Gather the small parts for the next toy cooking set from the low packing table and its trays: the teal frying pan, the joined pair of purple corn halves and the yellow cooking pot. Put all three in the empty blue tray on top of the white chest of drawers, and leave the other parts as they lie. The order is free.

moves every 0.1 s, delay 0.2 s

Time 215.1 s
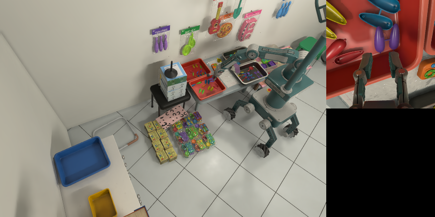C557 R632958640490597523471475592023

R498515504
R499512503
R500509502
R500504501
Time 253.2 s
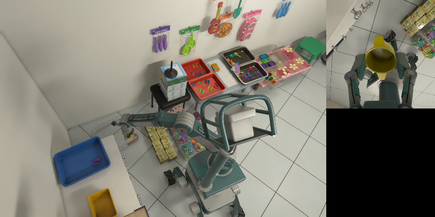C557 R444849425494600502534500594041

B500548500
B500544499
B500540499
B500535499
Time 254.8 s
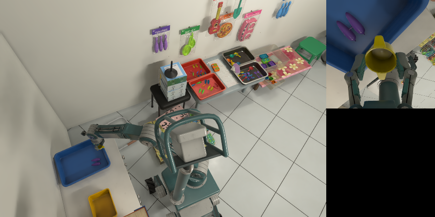C557 R401848407493600502535500594041

R480503497500499500500
R469507497
R463510496500499500500
R468519497501499501500
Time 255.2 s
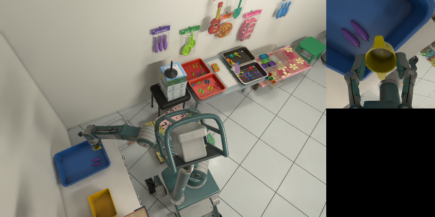C557 R394850406494600502534500594041

R477528498501499501500
R488532499500499501500
R496531500
R499523501
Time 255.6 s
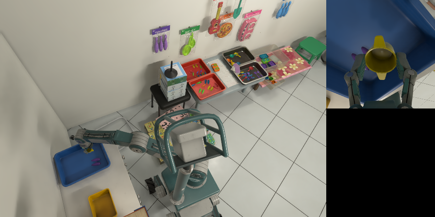C557 R381860405494600502533500594041

R501516500
R501511500
R501509500
R501504500
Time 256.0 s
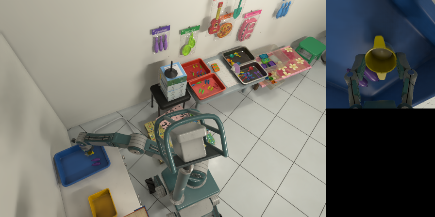C557 R380870405493600502533500595041

hold
hold
R501498499
hold
hold
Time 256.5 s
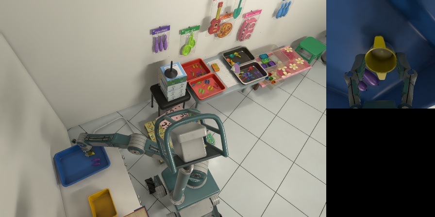C557 R380872405493600502532500595041

R502498500
R502498500500500500511
hold
hold
hold
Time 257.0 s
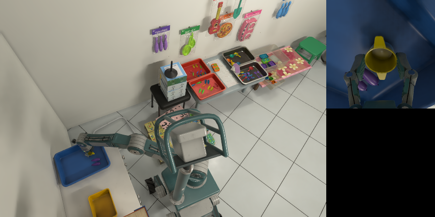C557 R380872405493600502533500595046

hold
R502491499
R503482499500500500506
R504469499
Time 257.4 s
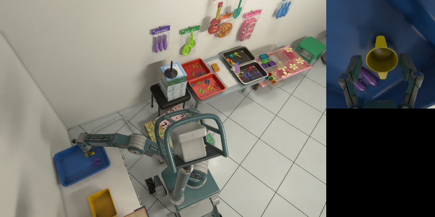C557 R380872405494600502533500595052

R504459499
R509455497
R518457495500500499500
R531471492499500498500
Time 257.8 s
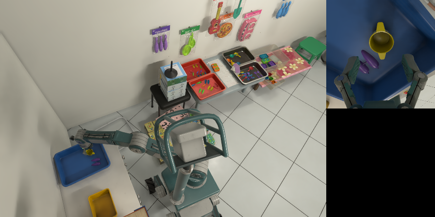C557 R381858405493600502533500595058

R542489489499500497500
R545499488499500497500
R543501488499500497500
R534501491499500497500
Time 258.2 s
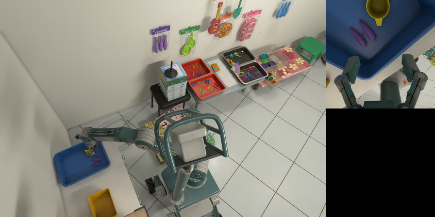C557 R396849401496600501532500595058

R524500494
R513499496
R505499498500500499500
hold
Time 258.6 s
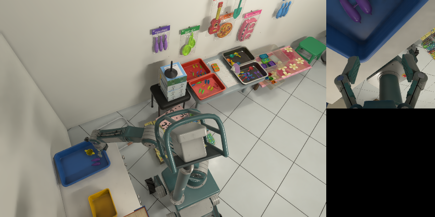C557 R409850398499600500532500595058

R501498500
hold
hold
hold
B500497500
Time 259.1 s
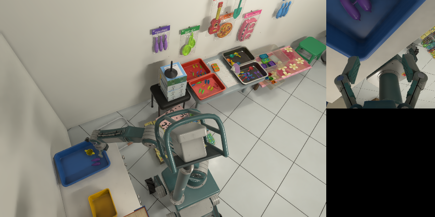C557 R409850398500600500532500595058

B500492500
B500486500
B500480500
B500476501
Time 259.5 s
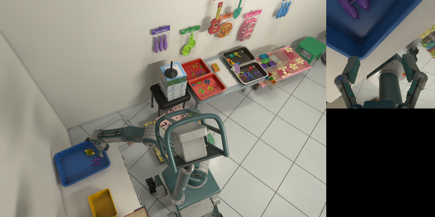C557 R411850398500600500532500595058

B500472501
B501467500
B501463500
B500459501
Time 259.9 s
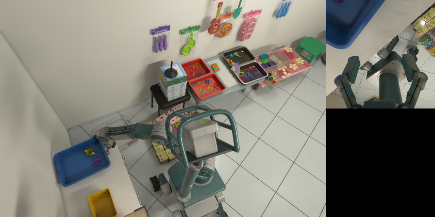C557 R422850403500600500532500595058

B500455501
B500451501
B501447501
B501443501
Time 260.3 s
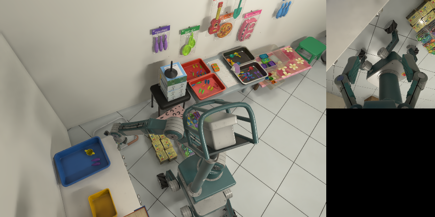C557 R439850410500600500532500595058

B501440501
B500438501
B500435501
B500433501
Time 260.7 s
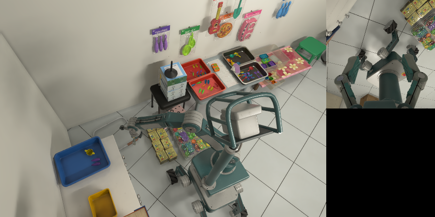C557 R462850420500600500532500595058

B501431501
B501430501
B501429501
B500428501
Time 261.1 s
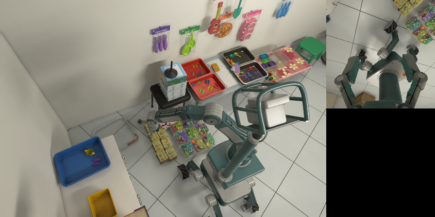C557 R490850432500600500532500595058

B500427502
B501427502
B501427501
B501427501
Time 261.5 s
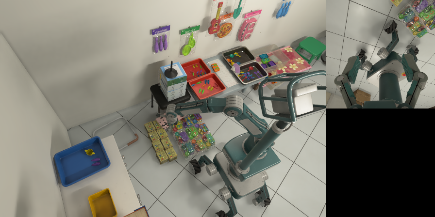C557 R519850444500600500531500595058

B500429501
B500430501
B501432501
B501434501
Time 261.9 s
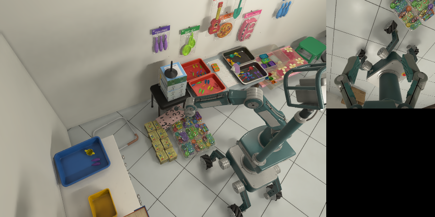C557 R549850457500600500531500595058

B501436501
B500438501
B500441501
B500445501
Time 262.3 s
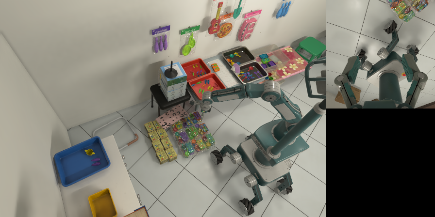C557 R575850468500600500530500595058

B501448501
B501452501
B500456501
B500460501
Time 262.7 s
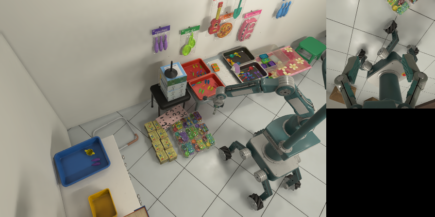C557 R597850478500600500530500595058

B500464500
B500468500
B500473501
B501478501
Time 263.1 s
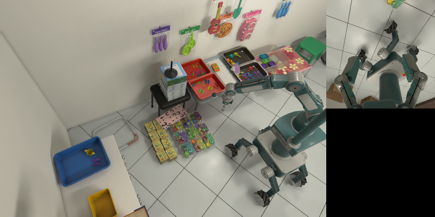C557 R613850485500600500530500595058

B501483500
B500488500
B500493500
hold
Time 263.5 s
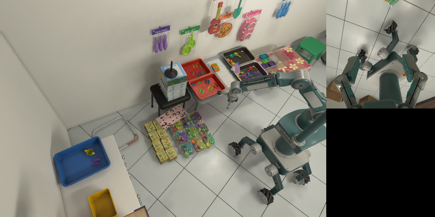C557 R621850488500600500530500595058

B505499500
B513497500
B521494500
B529491500
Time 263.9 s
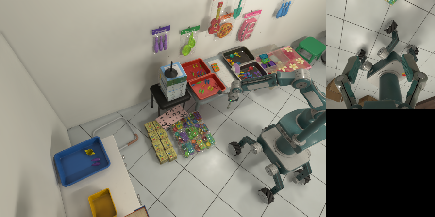C557 R621850490500600500530500595058

B536489500
B543487500
B548486500
B553485500
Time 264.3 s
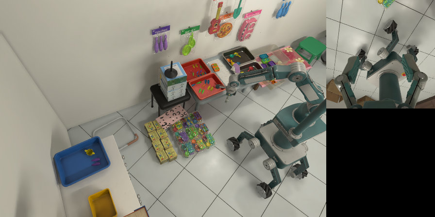C557 R620850505500600500530500595058

B558484500
B561483500
B564482500
B566481500
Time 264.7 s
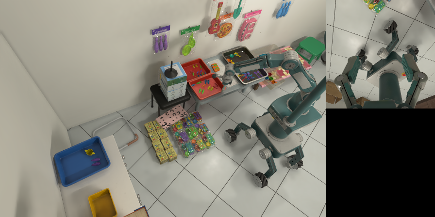C557 R616850530500600500530500595058

B567480500
B566481500
B564481500
B562482500
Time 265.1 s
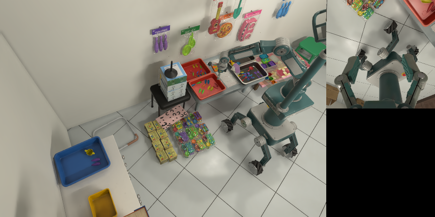C557 R612850560500600500530500595058

B560483500
B556484500
B551485501
B545487500
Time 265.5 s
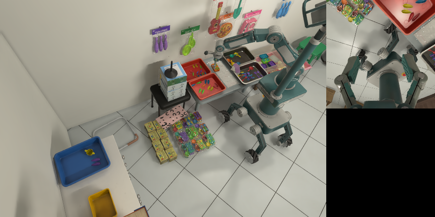C557 R607850588500600500530500595058

B539489500
B532491500
B525493500
B517495500
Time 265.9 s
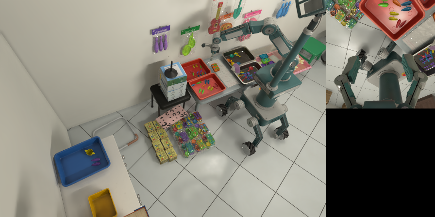C557 R605850608500600500530500595058

B509497500
hold
hold
R508505507501503501500
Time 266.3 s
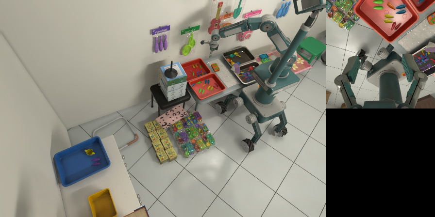C557 R604850615500600500530500595058

R516512517501506501500
R523518525502509501500
R528523531503512502500
R531526534503513502500
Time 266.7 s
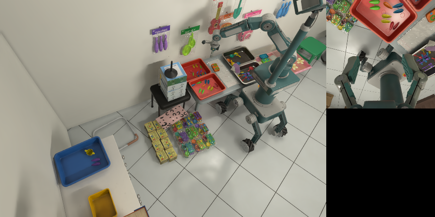C557 R608854620499600501536499593058

R531527534503514502500
R531527534503514502500
R532527534503513502500
R532528535503513501500
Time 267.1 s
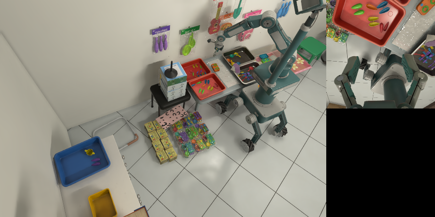C557 R619865633497600505552497585058

R531528535503513501500
R531527535503513502500
R532527534503514502500
R532527534503514502500
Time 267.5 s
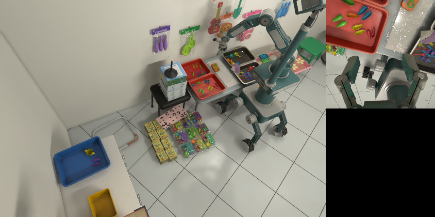C557 R635880650497599511570495571058

R531527534503513502500
R531527535503513502500
R531527535504514501500
R532528535504514501500
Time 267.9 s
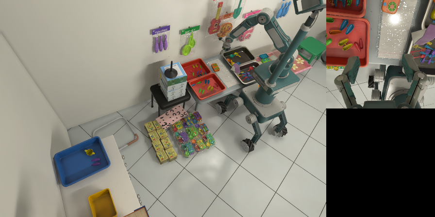C557 R648893666496599515584495555058

R531528535503513502500
R531527535503513502500
R531527535503513502500
R531527535504514502500
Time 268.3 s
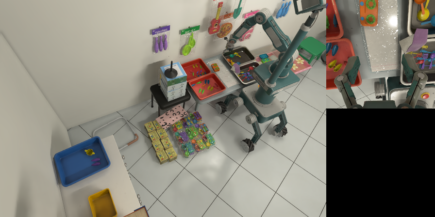C557 R662906682498598520593495536058

R531527535504514501500
R530527536503513501500
R531527536503513502500
R531527536504514502500
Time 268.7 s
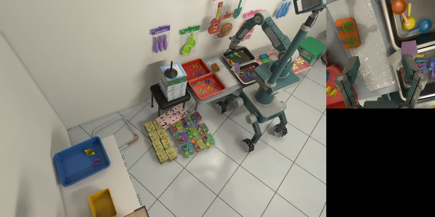C557 R676919697500597524599496515058

R530527536504514501500
R530528536504513501500
R529529535503512501500
R523532530503510501500
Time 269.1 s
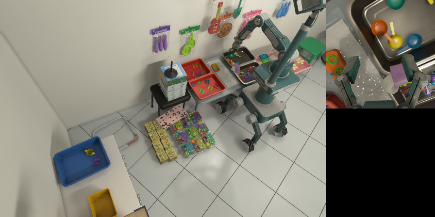C557 R689932713503596528600498494058

R516533525502507501500
R509528517
R503519510
R500509504
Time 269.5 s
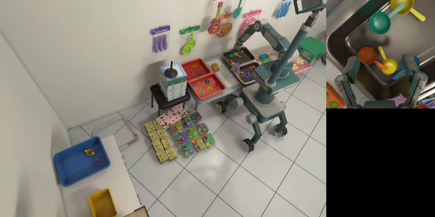C557 R699947725506595529598500481058

R500501501501500500500
hold
R500498500
R500500501
